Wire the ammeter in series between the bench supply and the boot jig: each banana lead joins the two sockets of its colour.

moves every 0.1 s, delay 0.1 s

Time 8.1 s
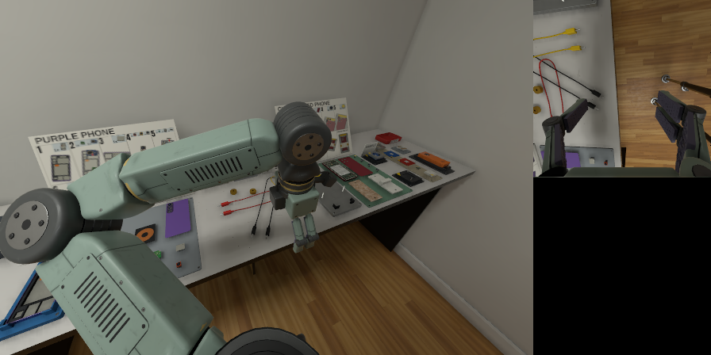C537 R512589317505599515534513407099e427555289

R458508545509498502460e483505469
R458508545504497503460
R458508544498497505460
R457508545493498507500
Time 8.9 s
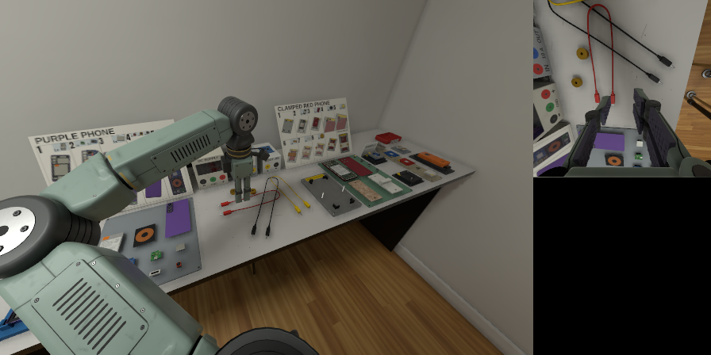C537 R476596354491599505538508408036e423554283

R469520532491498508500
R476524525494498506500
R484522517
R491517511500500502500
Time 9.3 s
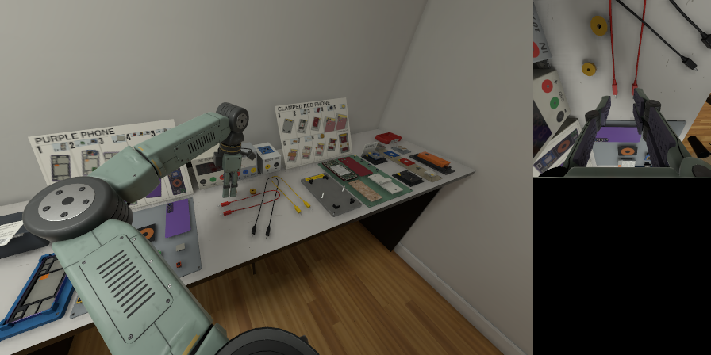C537 R465604366483598492540499408036e429555294

R496510506
R498505503
hold
hold
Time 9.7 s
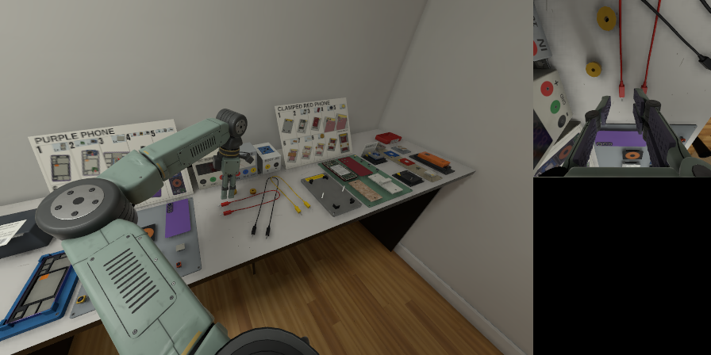C537 R462609369481598492540500408036e430558295

hold
R500505501500499500486
R499512501
R499520501500498501500
R499523501500498501500
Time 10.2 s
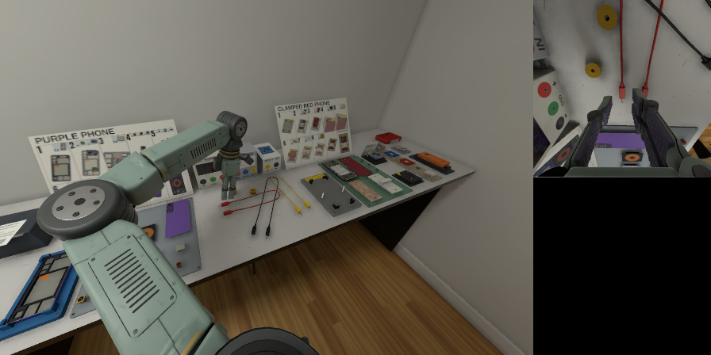C537 R462611369481598492541500409028e429559296

R500522501500498500500
R500518500
R500511500
R500506500
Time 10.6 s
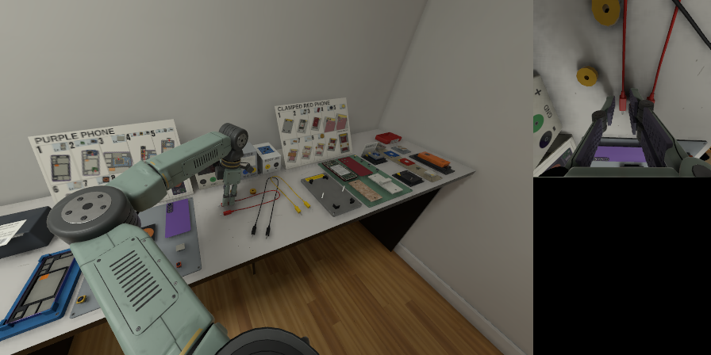C537 R462620369481598491543500410022e429563296

hold
R500502500500500500478
hold
hold
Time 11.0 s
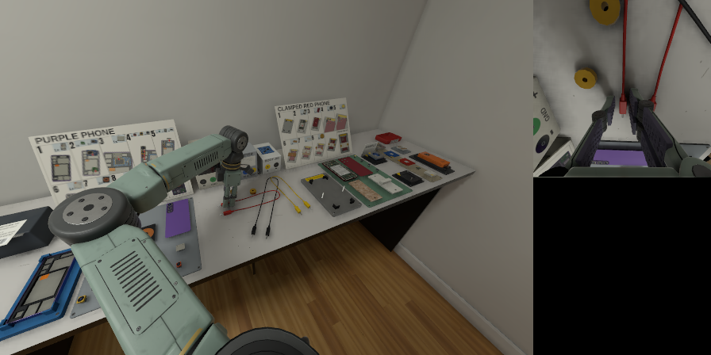C537 R462621369481598491543500410022e429564296

hold
hold
hold
hold
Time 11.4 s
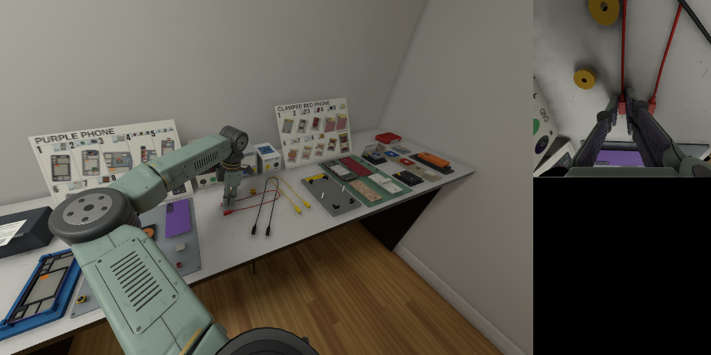C537 R462621369481598491543500410011e429564296

hold
hold
hold
R500491502500506499500
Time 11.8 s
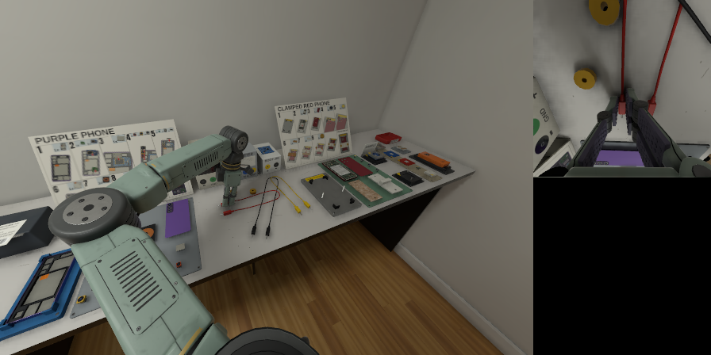C537 R462621369481598491543500410011e429564296

R501480503500514498500
R502470504502525497500
R504467506504535496500
R509469511505541497500
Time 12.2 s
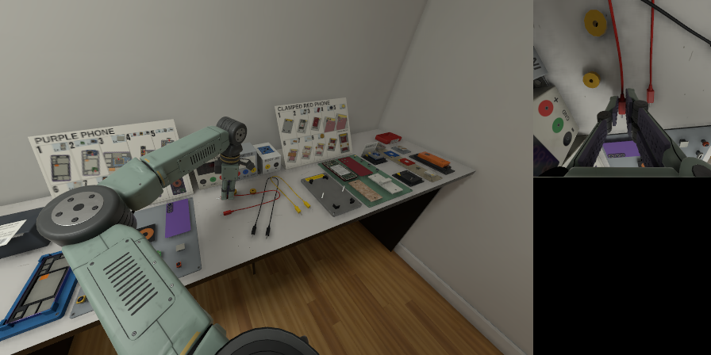C537 R463612371483599498518501402011e428561295

R514475516506542498500
R519487521504541500500
R522498525502542502500
R519510527499541504500
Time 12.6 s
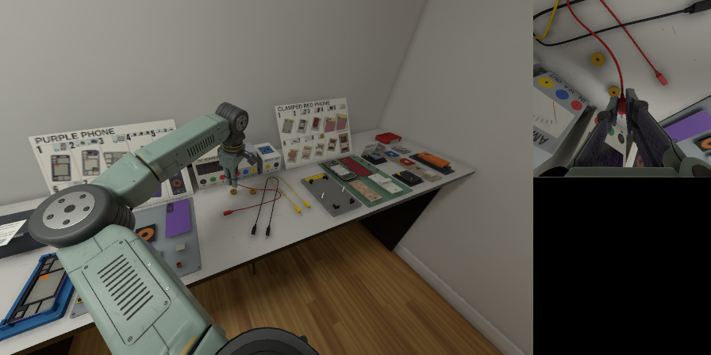C537 R469604378488598513458507410011e428559294

R513516526498540505500
R505518523499535504500
R499517519500530503500
R496513516500522503500
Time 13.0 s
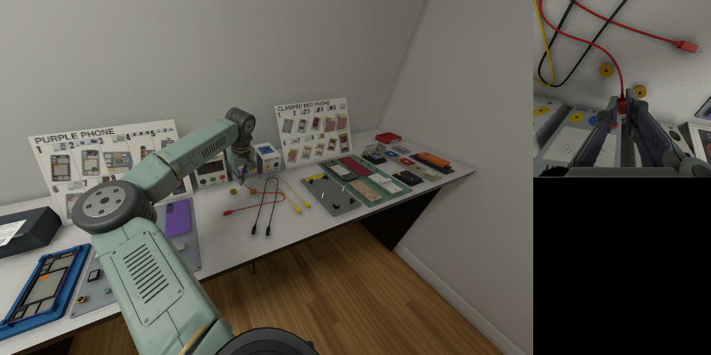C537 R474610388491598517417502445011e433564302

R495508514501514502500
R497503510501507501500
R498501505
hold
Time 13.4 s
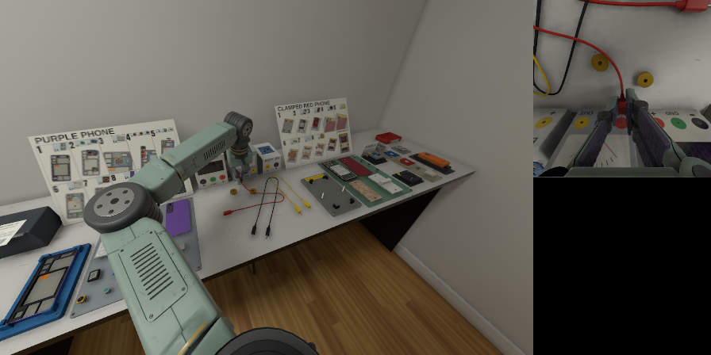C537 R472613394492598519408500461011e434566304

R499500500
hold
hold
R500499502
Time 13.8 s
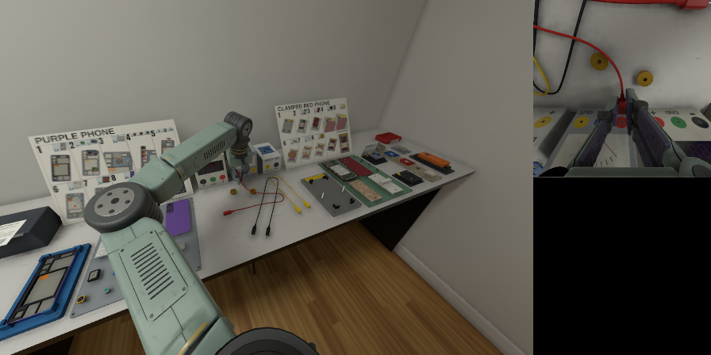C537 R472613394492598519408500461011e434566304

R499498505
R498498506
R497500507501500500500
R495500508
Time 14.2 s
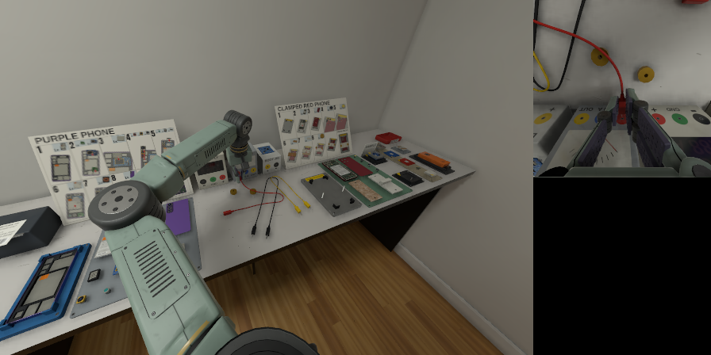C537 R471613396492598519408500461011e435566305

R495500509502500500500
R495500509502500501500
R495500509
R495500510503499501500
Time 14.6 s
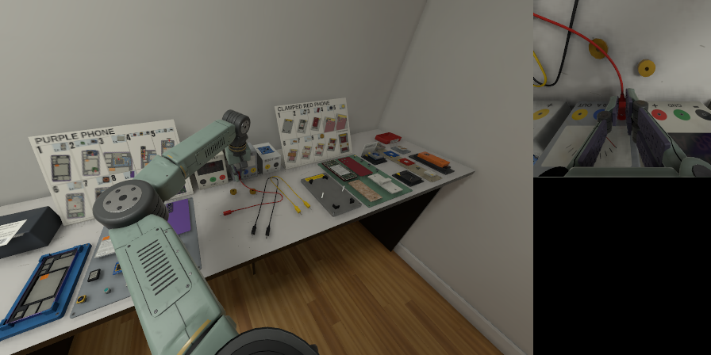C537 R470613398492598519408500462011e436567306

R495500509
R495500508
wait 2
R497500505502500501500
R499500502501501500500
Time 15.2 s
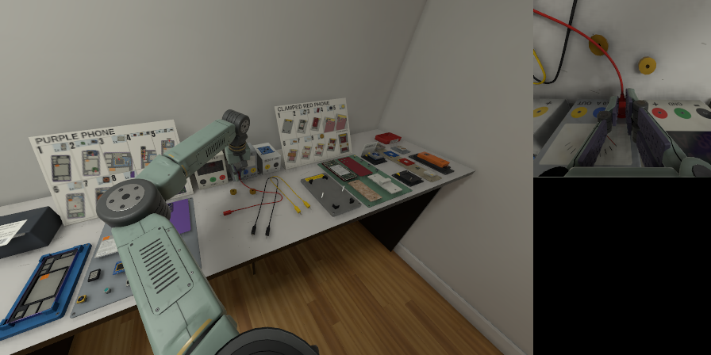C537 R469613399492598519408500461011e437567307

R500500500500501500500
R501500499
R501500499499500500500
hold
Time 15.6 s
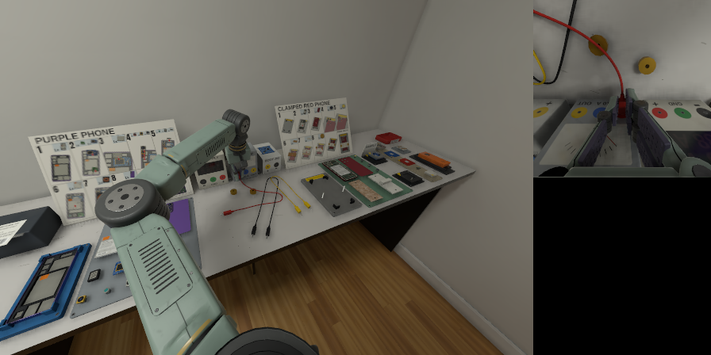C537 R470613399492598519408500461011e436567306

hold
R501500498499500500510
R501500498499500500508
hold
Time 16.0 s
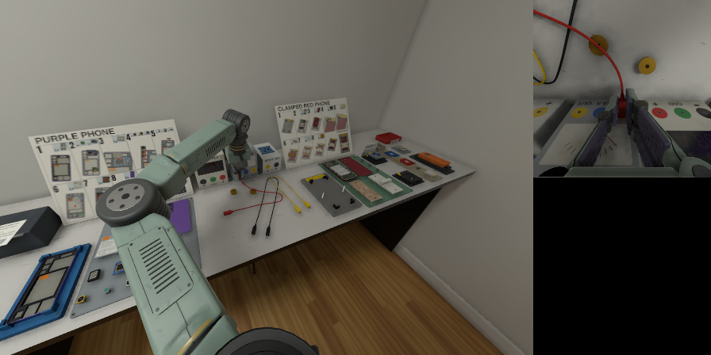C537 R470613399492598519408500461012e437566307

hold
R500498500500500500517
R500488499501497499500
R500477495501491499500
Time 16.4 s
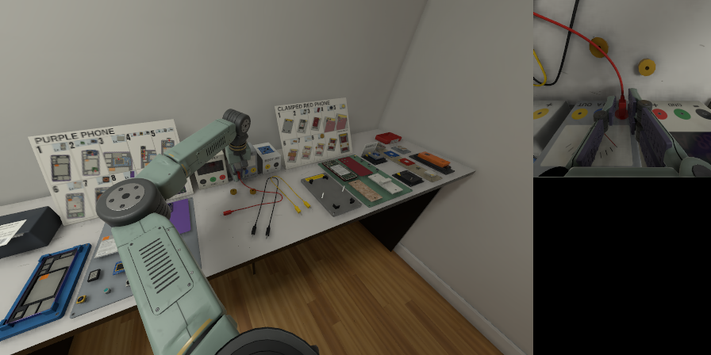C537 R470613398492598518408500461019e437566307

R500473484503479496500
R500477474506467492500e482493478
R497485465508460490500e474498469
R496494461507460490500
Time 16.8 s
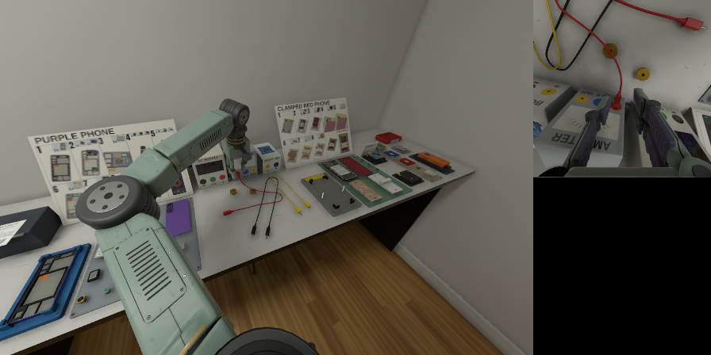C537 R470603392492597521423508436036e433562301

R496500459502460492500
R496502458496459495500
R496505460490460498500
R496508465487464501500
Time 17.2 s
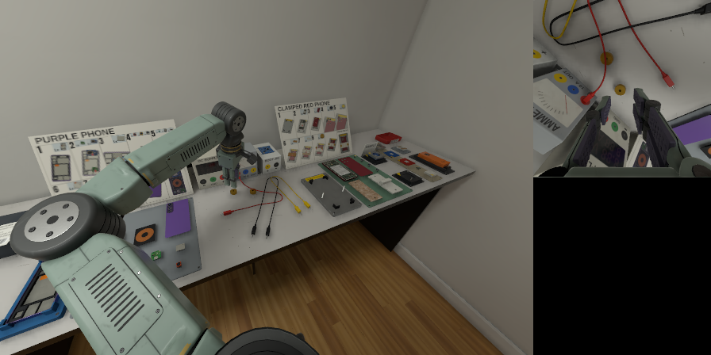C537 R468601375490597520474517405036e425560290

R497511470488468503500
R498512475491473504500
R499513481494479503500
R499511487497485502500
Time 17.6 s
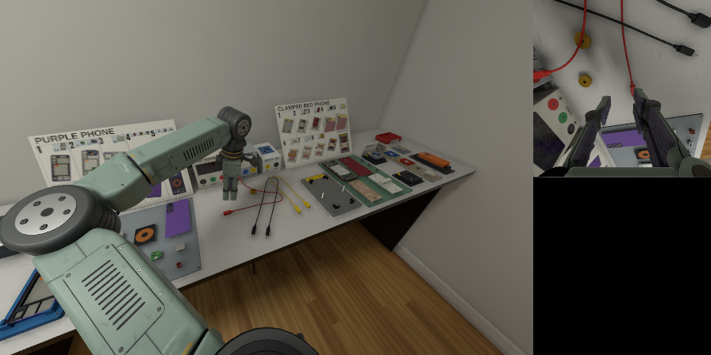C537 R467605362482598499520502402036e426556290

R499508493499492501500
R500504496
hold
hold
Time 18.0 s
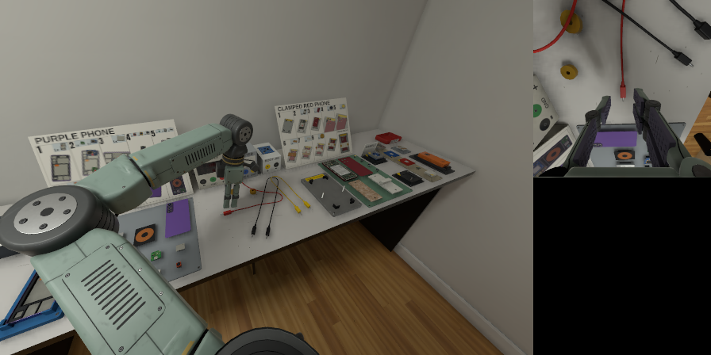C537 R467609358481598493534500406036e426556289

hold
R499505500499499500486
R499512500
R499519500500498501500
R500523500500498501500
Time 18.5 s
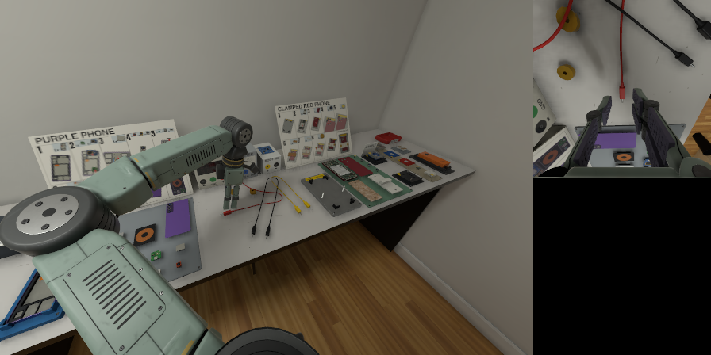C537 R466611358481598492535500406030e426557289

R500522500
R500518500500499500500
R500511500
R500506500
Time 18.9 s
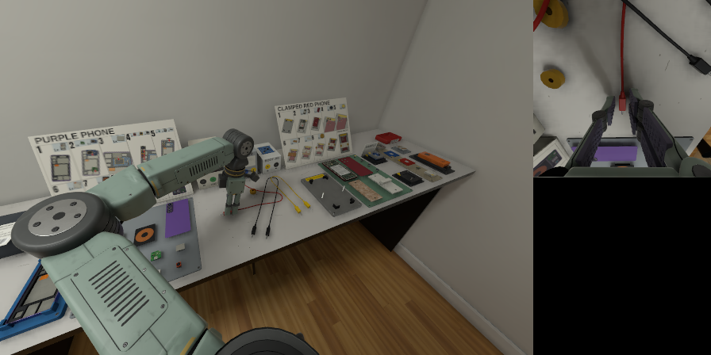C537 R466620358480598492537500407022e425561290

R500502500
R500501500500500500478
hold
hold
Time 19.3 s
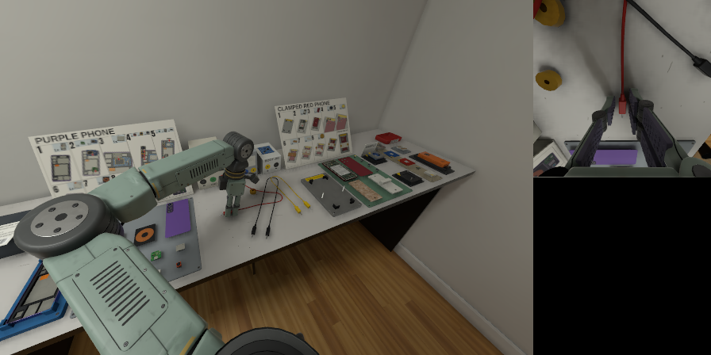C537 R466621358480598492537500407021e425562290

hold
hold
hold
hold
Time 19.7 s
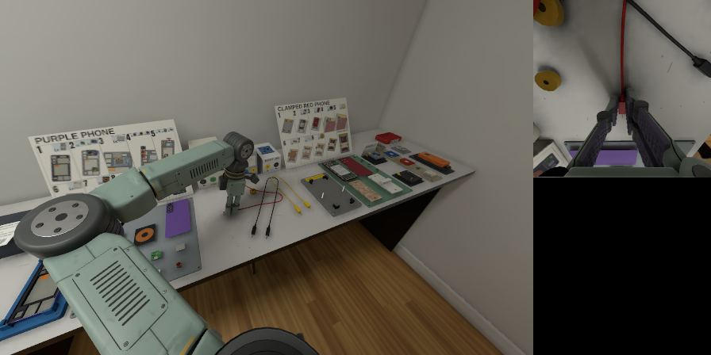C537 R466621358480598492537500407011e425562290

hold
R499490502500506499500
R499479503501513498500
R499470505503524497500
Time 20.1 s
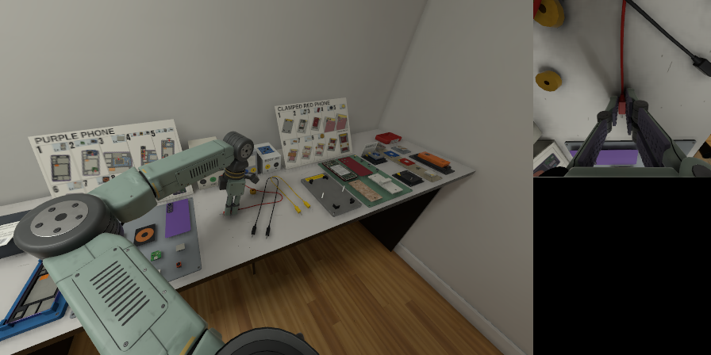C537 R466621358480598492537500407011e425561290

R498467507505534496500
R496469514506539496500
R493476521506539498500
R491487529505540501500
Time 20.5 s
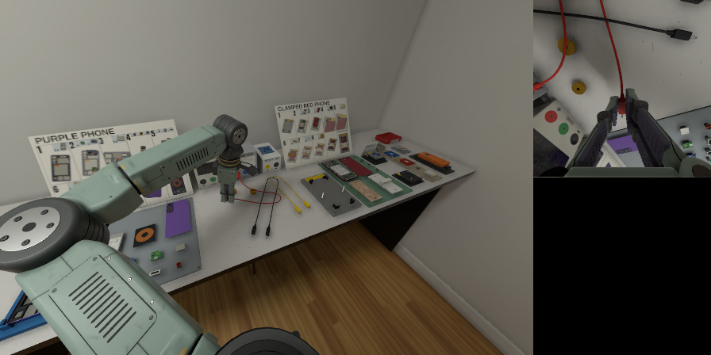C537 R465607362485599507491505401011e423559285

R490499534503540503500
R489510534500541504500
R490517531498539505500
R491519525498534506500
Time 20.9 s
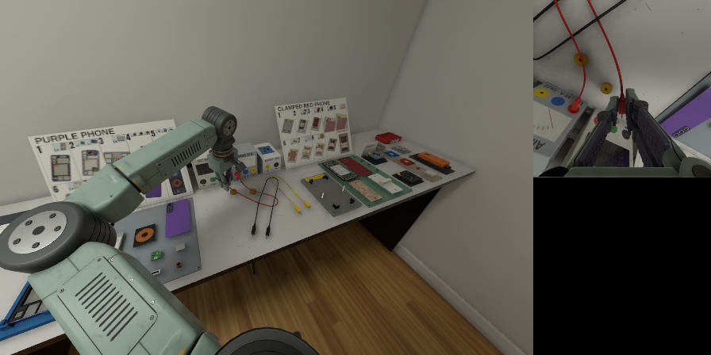C537 R461605375491598517437508423011e423563288

R493518520499529505500
R493513517500522504500
R494507514501513502500
R496503510501507501500
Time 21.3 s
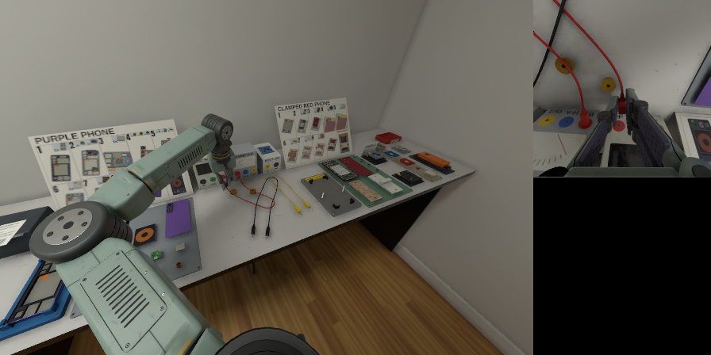C537 R458612384492598519410501456011e425567292

R498501505
hold
hold
hold
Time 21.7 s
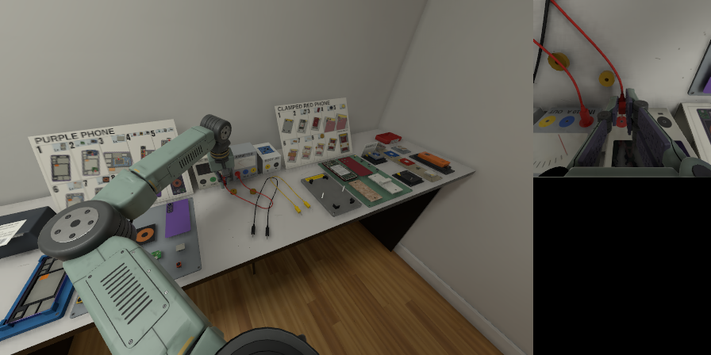C537 R457613387492598520408500462011e425568293

R499500503
R499500506500499501500
R498500507
R497500507
R496500508
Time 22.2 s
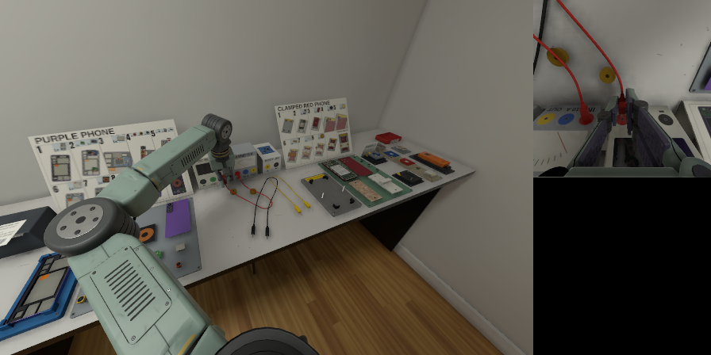C537 R456613389491598520408500461011e426568295

R496500509501500500500
R496500509
R496500508502500501500
R495500509503500501500
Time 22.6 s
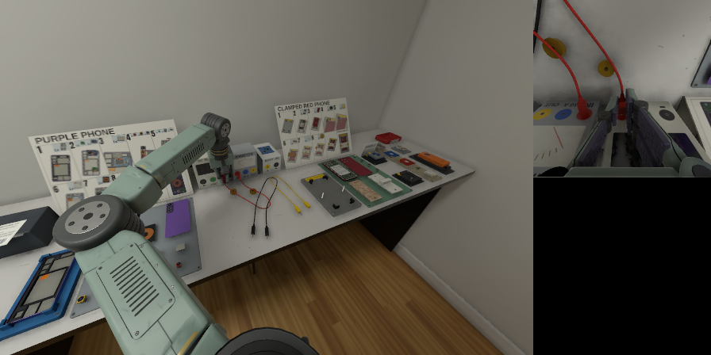C537 R455613392491598520408500461011e428568297

R495501510
R496500507
hold
hold
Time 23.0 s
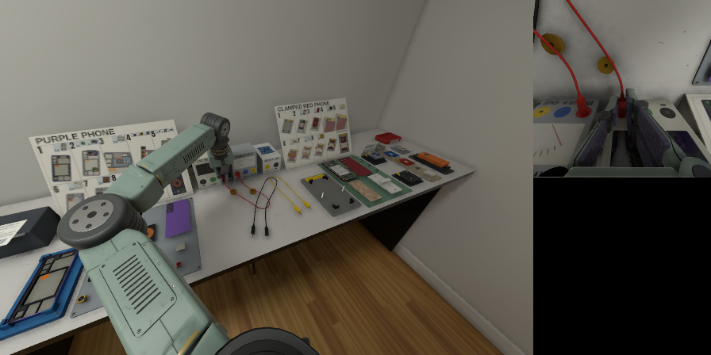C537 R454613393491598520408500461011e428568298

R498500504502500501500
R500500502501500500500
R500500500500500500500
R501500499
hold
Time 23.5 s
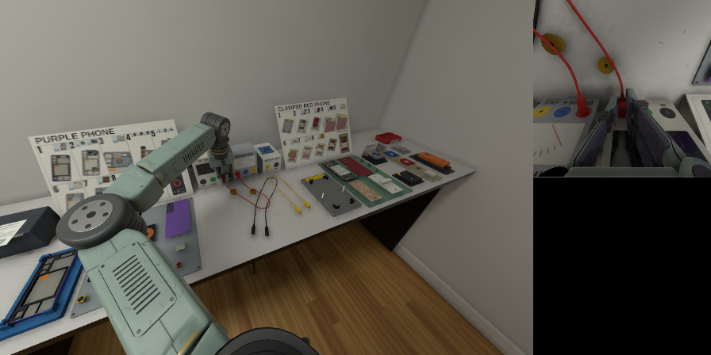C537 R455613393491598520408500461011e428568297

hold
R501500499499500499510
R501500499499500499508
hold
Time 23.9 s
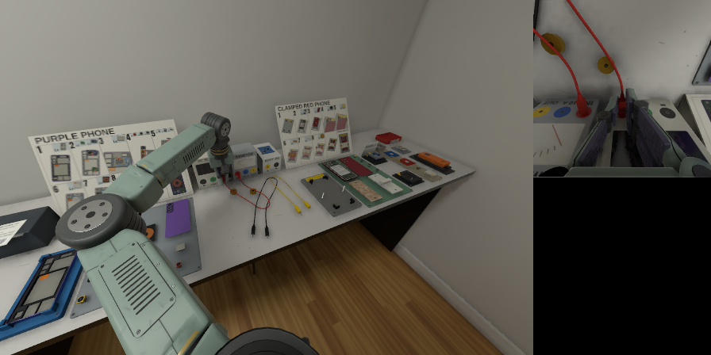C537 R455613392491598519408500461012e428568297

hold
R500498500500500500517
R500488498500496500500
R502476497501490498500e502491500
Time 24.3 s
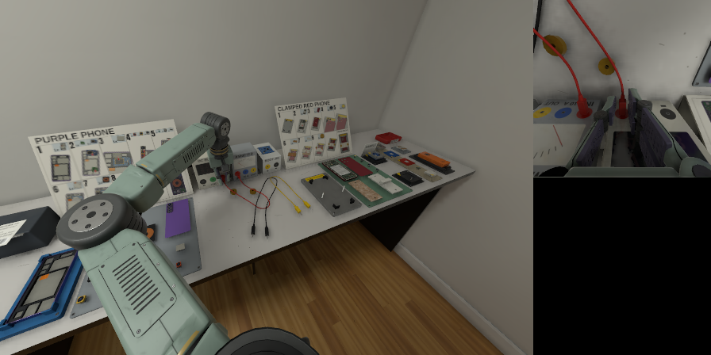C537 R455613392492598519408500461019e428568297

R507468494502477495500e503488500
R513469491503465493500
R524479489504460492500
R533489487506459492500
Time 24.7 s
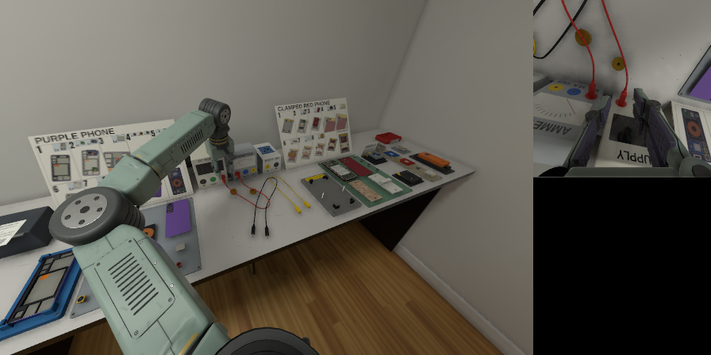C537 R457603390492598519420505440036e429563297

R537496486507458492500
R537498487508458491500
R537500487507458490500
R538501487506458489500
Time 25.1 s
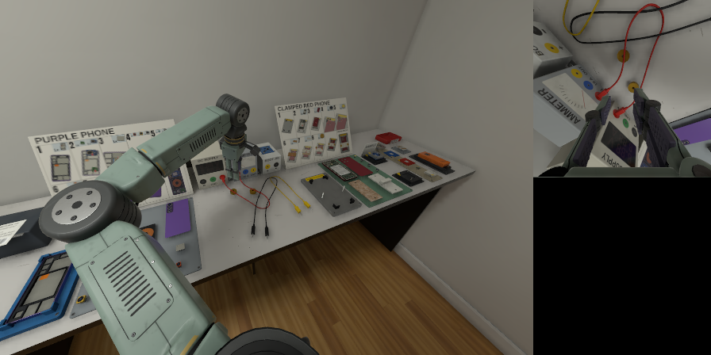C537 R472598384490597524477521405036e430559296

R539500486504458488500
R539500486501458487500
R536500487497459488500
R537501486494459488500e517498518
